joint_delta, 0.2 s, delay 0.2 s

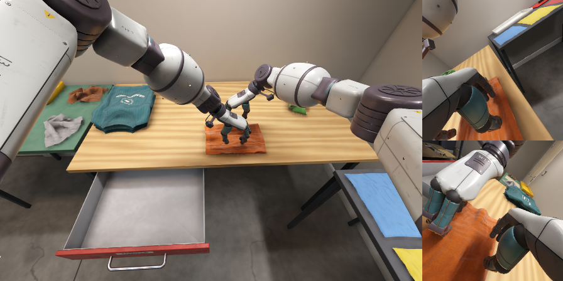R joints 94 28 -96 54 126 -62 -80, 836 -125 895, 0 1 -100, -3 100 1, 50, tips 21 22 153, 30 93 155, 6 93 154. L joints 120 6 -146 83 14 21 83, 696 -110 888, -1 -4 -100, -8 100 -4, 50, tips 21 -22 153, 30 -93 154, 6 -93 155. Torso joints 526. Base. Head 0 49. Camera 159 -1 1498, 66 0 -75, 0 -100 0

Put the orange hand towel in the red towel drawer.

R484486500480499507484499t500500500i500500500m500500500 L481473499470451506547501t500500500i500499500m500499500 B500500500
